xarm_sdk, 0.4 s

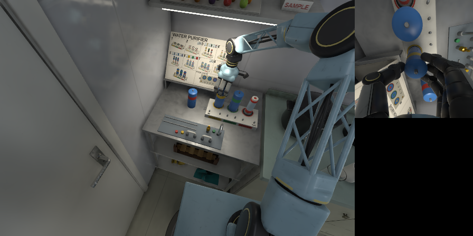R 785 133 978, -1 0 -100, -95 30 1, 51, tips 0 -33 174, 30 25 175, 0 42 178, -30 29 176. Base. Camera 11 221 1674, 57 15 -81, 25 -97 0
arm.set_servo_cartesian([785.4, 132.7, 977.6, 179.3, -0.2, -107.6])
arm.set_gripper_position(286)
arm.move_thumb(0.0, -32.8, 174.3)
arm.move_index(30.3, 24.5, 175.3)
arm.move_middle(0.0, 41.6, 177.9)
arm.move_ring(-30.3, 29.3, 175.9)
base.move(0.0, 0.0, 0.0)

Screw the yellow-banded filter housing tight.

arm.set_servo_cartesian([785.8, 138.0, 977.5, 180.0, -0.3, -151.0])
arm.set_gripper_position(202)
arm.move_thumb(0.0, -5.1, 164.5)
arm.move_index(30.3, 17.9, 173.6)
arm.move_middle(0.0, 15.8, 173.0)
arm.move_ring(-30.3, 18.3, 173.2)
